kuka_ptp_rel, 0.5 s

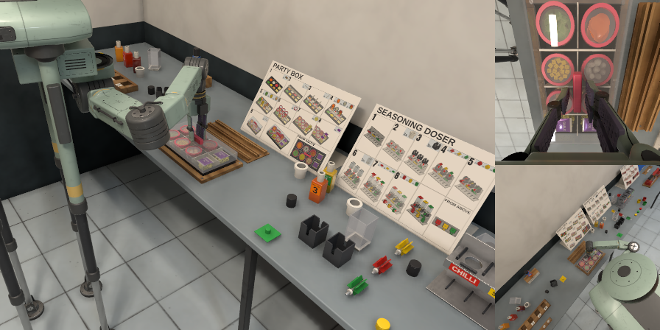R joints 86 96 -78 137 -77 93 -49, 533 -90 82, 0 0 -100, 98 21 0, 27. Torso joints 615. Base. Camera 18 -1269 819, 44 71 -55, 87 -49 7

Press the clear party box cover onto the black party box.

PTP_REL {A1 -0.74, A2 5.64, A3 12.34, A4 -5.85, A5 12.70, A6 6.19, A7 -1.27}
GRIP(70.1)
